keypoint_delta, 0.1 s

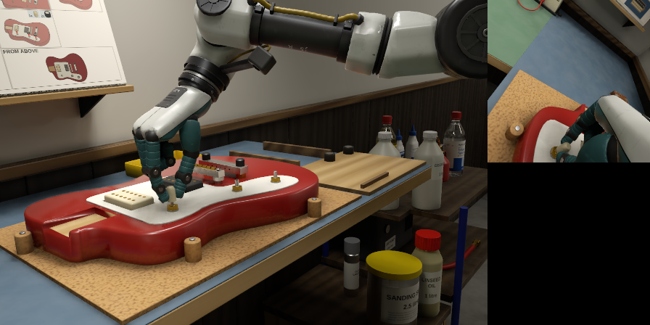R -104 177 586, -4 100 -2, -78 -4 -62, 0, tips 15 37 124, 16 58 126, 7 45 63, -10 43 56, -22 41 51. Base. Camera 258, -1 24 97, 100 4 0

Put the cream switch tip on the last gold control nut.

R500501500504499503497499498t500498500i499503500m500500500r500499500l500500500 B500500500
